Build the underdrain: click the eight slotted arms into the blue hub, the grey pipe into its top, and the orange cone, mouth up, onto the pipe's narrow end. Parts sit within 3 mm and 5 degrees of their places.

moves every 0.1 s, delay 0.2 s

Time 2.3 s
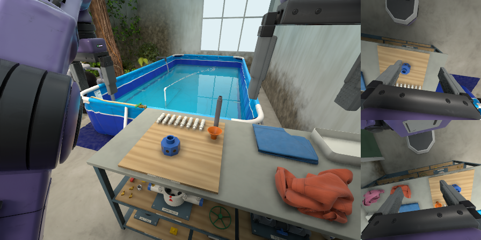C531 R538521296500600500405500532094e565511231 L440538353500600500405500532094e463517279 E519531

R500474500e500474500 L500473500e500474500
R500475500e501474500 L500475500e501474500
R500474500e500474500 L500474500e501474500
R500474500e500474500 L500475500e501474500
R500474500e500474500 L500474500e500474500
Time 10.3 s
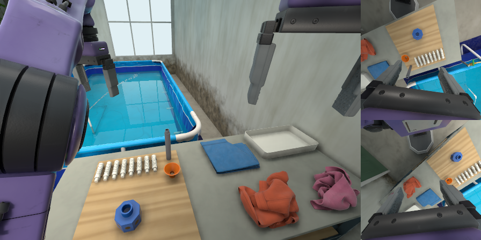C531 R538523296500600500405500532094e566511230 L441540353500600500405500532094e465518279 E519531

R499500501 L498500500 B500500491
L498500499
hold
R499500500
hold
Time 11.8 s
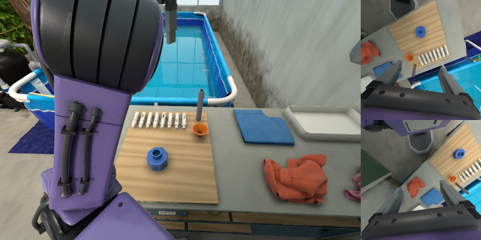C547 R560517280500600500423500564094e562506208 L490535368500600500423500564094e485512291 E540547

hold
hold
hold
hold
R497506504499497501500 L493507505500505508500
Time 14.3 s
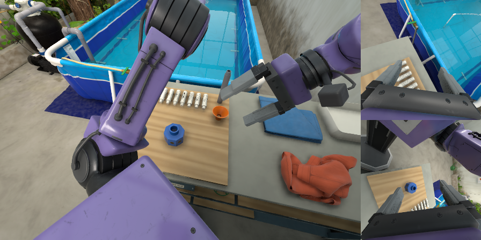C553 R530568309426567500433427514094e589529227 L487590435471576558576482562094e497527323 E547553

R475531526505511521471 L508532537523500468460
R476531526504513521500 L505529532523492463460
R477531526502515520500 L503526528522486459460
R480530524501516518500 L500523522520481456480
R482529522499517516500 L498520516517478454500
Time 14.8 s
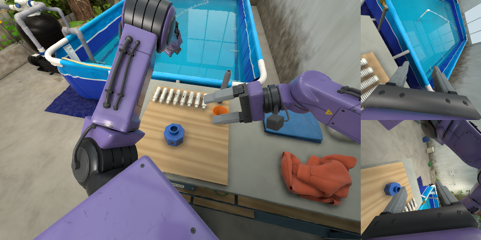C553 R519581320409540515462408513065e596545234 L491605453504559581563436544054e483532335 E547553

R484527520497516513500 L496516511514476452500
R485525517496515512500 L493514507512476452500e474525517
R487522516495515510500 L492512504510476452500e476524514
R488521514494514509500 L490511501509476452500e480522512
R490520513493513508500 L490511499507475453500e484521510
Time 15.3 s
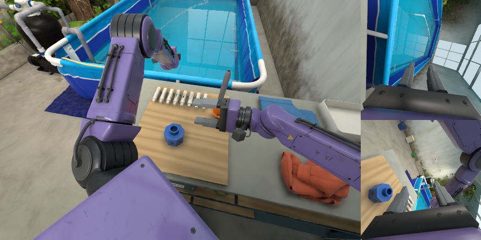C553 R511593330409519536488403520065e599562238 L490614460506532595493406532034e471543345 E547553

R491520512493513508500 L489510497507475453500
R491520511492512507500 L488510496507475453500
R491519510491512507500 L487511494507475454500
R492518509491511506500 L487511493506474454500
R492518508490511506500 L487512492506473454500
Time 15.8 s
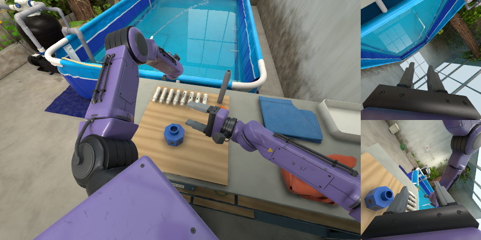C553 R506602336416512552506405530065e599575240 L485619460488522597425434506034e464552350 E547553

R493518508490511506500 L487512491506472455500
R493518507489511506500 L486514489506472456500
R493518507488511506500 L486516488505471457500
R493518507487510507500 L485517487505469457500
R493519506486510507500 L486519485505468458500
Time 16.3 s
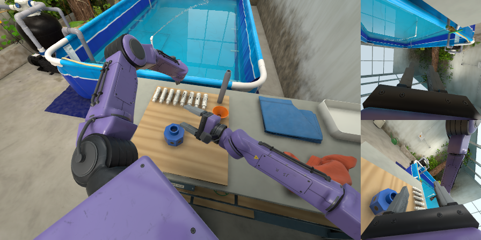C553 R503610340424513564520412542065e596586241 L480624456466529589406498465034e460558351 E547553

R494519506486511507500 L485520484504466458500
R494519505485511507500 L486521483504466459500
R494518504484511508500 L486521482503465460500
R494518504483511509500 L487522481501464461500
R495519503482512509500 L487522480500463462500
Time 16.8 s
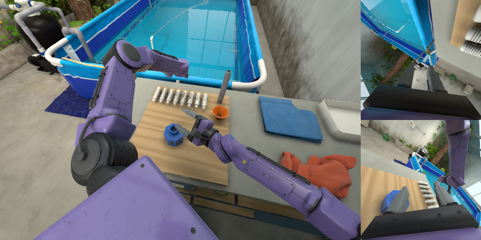C553 R499619342433520572537425555065e592595242 L473633450452551571450551430034e456563352 E547553

R495520503482512510500 L488523479499462463500
R495520502481512510500 L489523479498461463500
R495520502480513511500 L489523478496461464500
R495519501478513512500 L490523478495461464500
R495521500477514513500 L490523477493461465500
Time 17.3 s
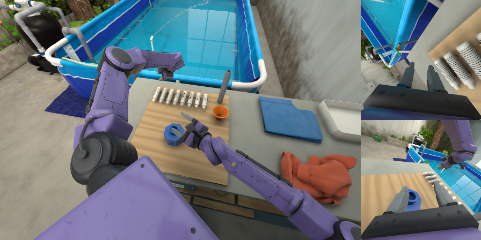C553 R497627344442531576556448564065e587604242 L468643441456578545528559424034e450567352 E547553

R495521499477515513500 L491522477493461466500
R496520498478515512500 L491520478492464469500
R497517497480513511500 L492516481493469473500
R497513497484511509500 L494512485494476480500
R498509498488508506500 L496508490496483486500
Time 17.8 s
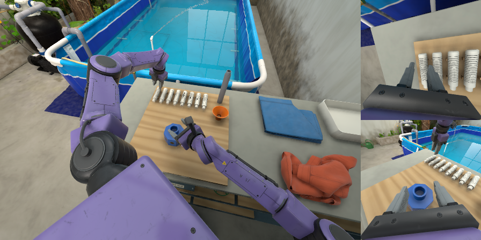C553 R495636344451546574577483562065e581609244 L464653432485597518587522457034e438572350 E547553

R499505499493505503500 L498505494497490492500
hold
hold
L501500499
hold
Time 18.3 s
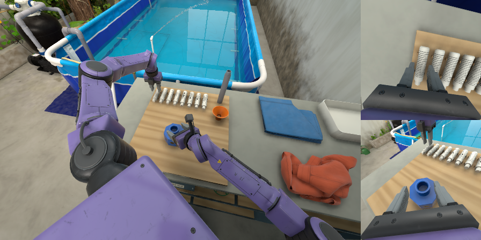C553 R494640344455555571584500554065e578611245 L462656427502599510598500480034e433574347 E547553

R500501500 L501501500
R498504503 L501508501
R496509506 L501515501500501500500
R494515512 L501520501
R492519515 L501521500
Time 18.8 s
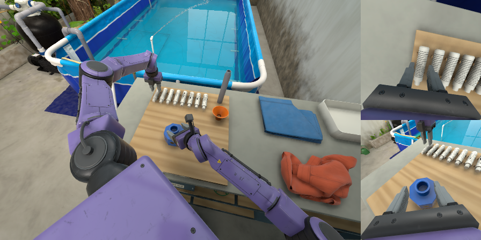C553 R494640344455555571584500554065e577611245 L462657428502599510598500480034e433574348 E547553

R493519515 L501516500
R494515511 L500511500
R497509506 L500505500
hold
hold
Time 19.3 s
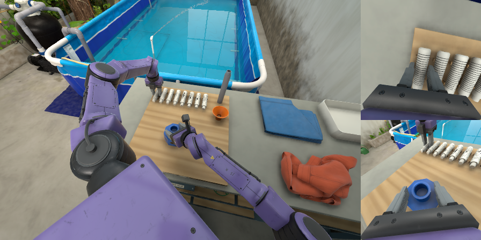C553 R491648349455555570584500554065e571612247 L462665428502599510598500479034e437577349 E547553

R500500500
R500500500500500500460 L500500500500500500466
R500499500500500500460
R500499500500500500460
R500499500500500500490
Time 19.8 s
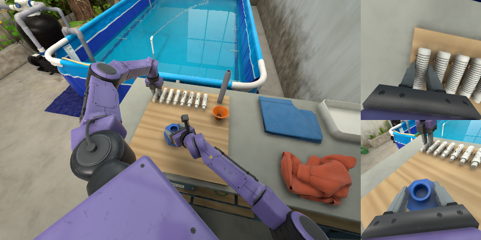C553 R491649350455555571584500554051e570613247 L462666428503599510598500479026e437577349 E547553

R501500499500501500490 L500496499
R503500498500504500490 L500490499
R508500495500509500500 L504480495
R513500491500515500500 L510471489
R517500489500519500500e499520485 L518469478
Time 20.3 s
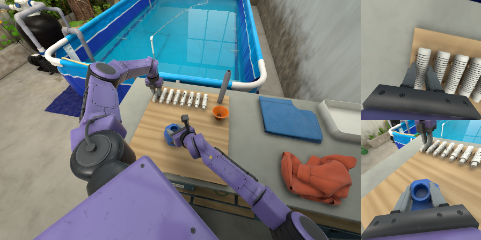C553 R491649350456555571585500553044e570613247 L462664428502599510598500479026e436577349 E547553

R520500488500522500500 L528473467500499500500
R520500488500523500500 L536482458500498500500
R520500488500523500500 L540490453500497500500
R519500488500523500500 L542496451499496500500
R519499488501522500500 L543499450499496500500
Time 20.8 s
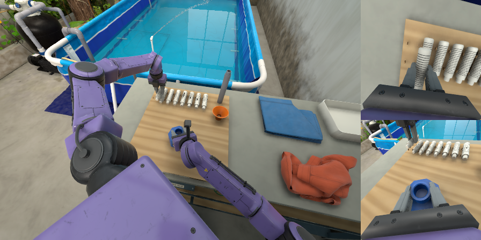C553 R498649346477555580596500528044e569620242 L471653418502599511598500480026e427573344 E547553

R517499489501520500500 L543500451499496500500
R514499491501515500500 L542500450500496500500
R508499494500510500500 L542500451500496500500
L542500450500496500500
L541501452499496500500e515496509
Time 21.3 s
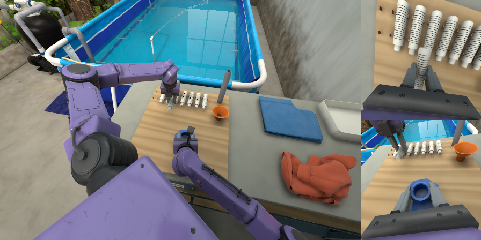C553 R506649341502554584600500497044e568622240 L489653397501599511599500486026e424573343 E547553

L538503453499496500500e516498509
L531509459
L520517467500498499500
R500499499 L510521477
L504519486
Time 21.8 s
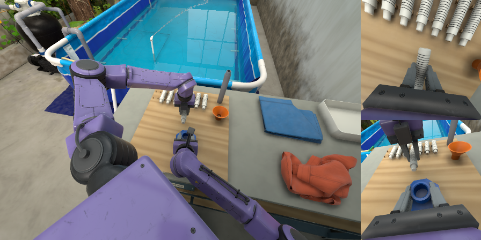C553 R507649340506555583600500493044e567622241 L506654376500599511600501492026e430572346 E547553

L501513492
L500507496
hold
hold
hold
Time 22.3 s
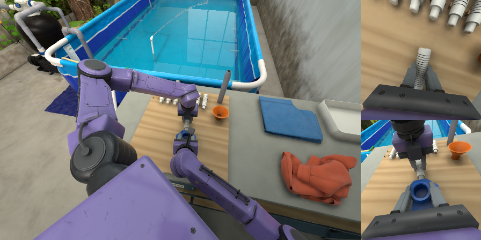C553 R507649340506555583600500493044e568622240 L509661370501599511600500493026e433573347 E547553

hold
hold
hold
hold
L499500497
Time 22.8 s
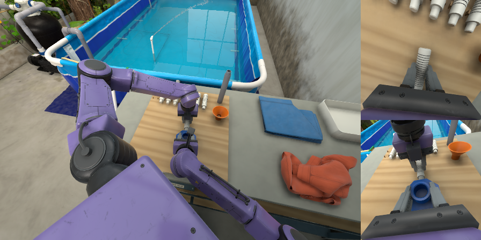C553 R507649340506555583600500493044e568622240 L509661370501599511600500493026e433573347 E547553

L498500495500499500500
L498500492
L498499490
L499499488
L499499486
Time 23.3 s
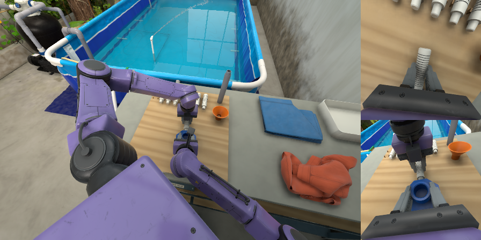C553 R507649340506555583600500493044e567622240 L508661368501599511600500493026e432573347 E547553

R501500501 L499500482
R501501503 L499500481
R501501504 L499500483
R501502506 L499501483
L499501486
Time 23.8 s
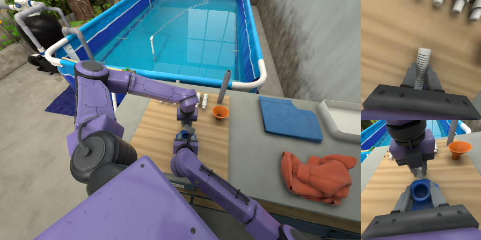C553 R507649340506555583600500493044e567622241 L508661363501599512600499493026e430574346 E547553

hold
R502501507 L500500494497500501500
R502500505 L500500500
R502500504 L501500504
R501499502e499504497 L501499507
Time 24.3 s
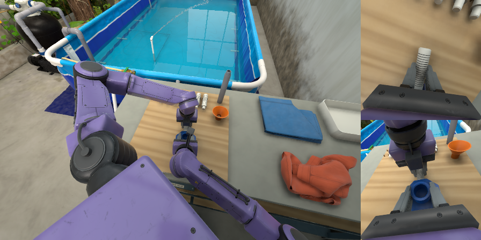C553 R506649340506556583600500493044e568622241 L508661362501599513600499493026e430574346 E547553

hold
L500499504
hold
R500499497
hold
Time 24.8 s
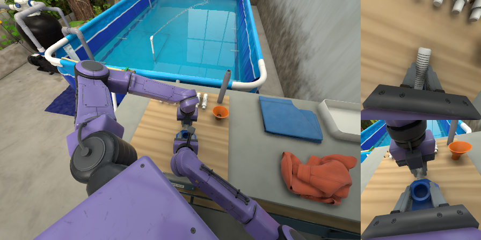C553 R507649341506555583600500493044e567623240 L508661363501599512600500493026e431573346 E547553

L500500502499500500510
L500500502499500500508
hold
hold
hold
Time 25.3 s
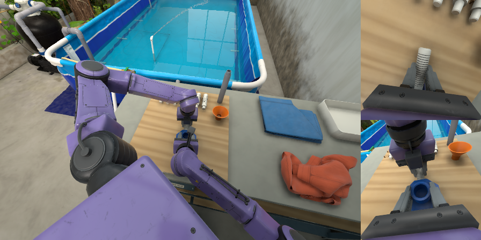C553 R507649341506555583600500493044e567623240 L508661363501599512600500493026e431573346 E547553

hold
R500499498500500500516 L500499500
L500494501
L499487504
R500499500500497500500 L496481512
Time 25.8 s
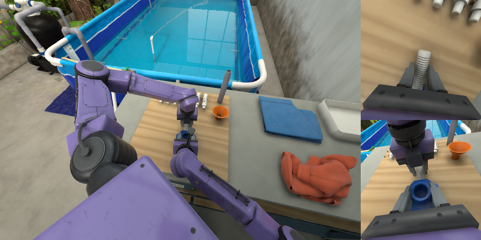C553 R507648340506555584600500493061e567623240 L508661364501599511600500493034e431573347 E547553

R499499501500493500500 L491479522500501500500
R499498501500487500500 L482484536500502500500
R499498501500483500500 L474492547500503500500
R499498500500479500500 L468499555500504501500
R498498500500478501500 L466502558500505500500
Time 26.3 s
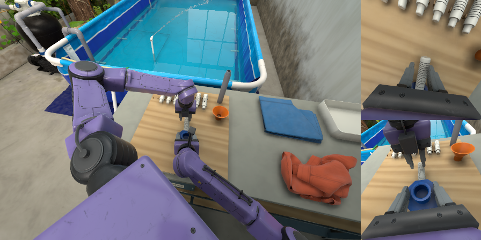C553 R506648341500555584600500500060e569623239 L505654371501599511600499492034e427573345 E547553

R498499500500477501500 L465503560500505500500
R498499499500477501500 L464504560500504500500
R498500499500477500500 L464504560501504501500
R498500499500477500500 L464504559501504501500
R498500499500477500500 L465503559501505500500
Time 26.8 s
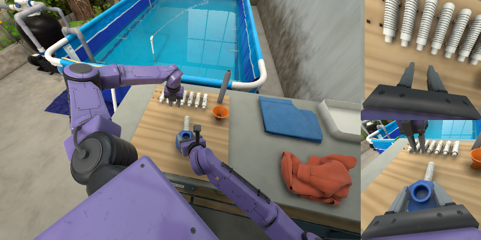C553 R506648341473555579595500532060e579619237 L491654396502600510599499486034e425574344 E547553

R499499499500478501500 L466503556501504500500
R500499499500482501500 L472502546501504500500
R500500499500487500500 L480502534
R500500499500493500500 L490501519
L496500509
